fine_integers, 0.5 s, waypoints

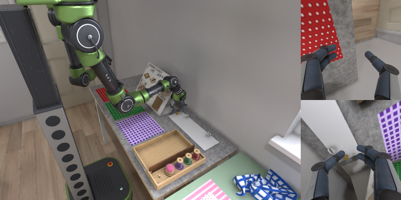R 618 -173 113, 0 2 -100, -92 38 1, 29, tips 0 -23 145, 12 22 147, -12 22 147. L 375 597 137, 8 37 -93, 21 90 38, 69, tips 0 44 146, 12 -43 146, -12 -43 146. Base. Camera -36 -910 837, 42 72 -56, 86 -50 0
61785,-17329,11318,-17423,26030,340,2860,0,-2325,14549,1151,2245,14658,-1151,2245,14654,37515,59684,13735,3449,30236,5930,6944,0,4401,14558,1151,-4254,14647,-1152,-4253,14647,0,0,0

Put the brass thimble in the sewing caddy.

67169,-11365,7979,-20994,22585,955,2921,0,-2401,14604,1152,2208,14670,-1152,2293,14690,37513,59695,13727,3450,30235,5944,6965,0,4361,14491,1152,-4288,14649,-1151,-4288,14649,2,-3,1
